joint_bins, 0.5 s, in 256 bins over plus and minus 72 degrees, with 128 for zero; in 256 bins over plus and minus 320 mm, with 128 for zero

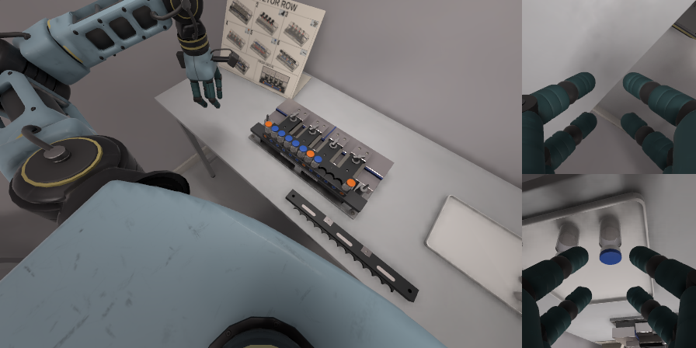R joints 112 94 -125 62 -57 82 -10, 369 -599 90, 21 42 -88, -89 46 0, 30, tips 19 -23 131, 19 23 131, -19 23 131, -19 -23 131. L joints 79 86 -68 118 -85 100 -120, 387 367 195, 0 0 -100, -89 -46 0, 20, tips 19 18 131, 19 -18 131, -19 -18 131, -19 18 131. Torso joints 690. Base. Camera 105 31 549, 38 23 -90, 52 -86 0

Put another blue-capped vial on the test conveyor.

127 129 128 134 127 125 132 68 128 128 128 128 128 128 128 128 128 128 128 128 128 128 128 128 128 128 128 45 128 128 128 128 128 128 128 128 128 128 128 128 128 128 128 128
